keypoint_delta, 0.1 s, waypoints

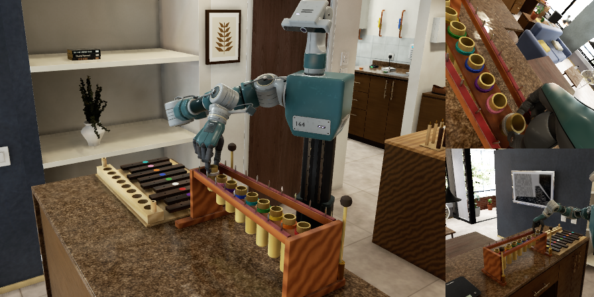R -28 470 1224, 0 100 1, -47 1 -89, 15, tips 15 25 124, 15 67 125, 7 45 63, -10 42 56, -22 41 51. Base. Camera 663, 0 32 95, 100 -1 0

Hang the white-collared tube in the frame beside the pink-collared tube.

R500510499493501489506500513t501512497i502488497m500500500r500500500l501498502 B500500500
